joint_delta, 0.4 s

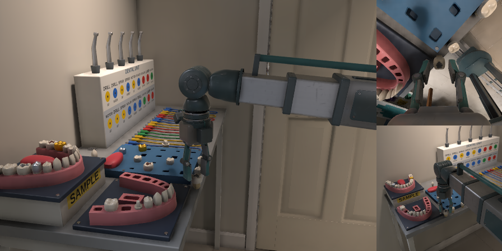R joints 3 95 77 78 0 -95 45, 662 -31 897, 0 0 -100, -74 -67 0, 39. Torso joints 584. Base. Camera 538 674 1241, 19 -94 -30, -98 -20 -1

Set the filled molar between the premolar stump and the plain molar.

R500491500500500509500500
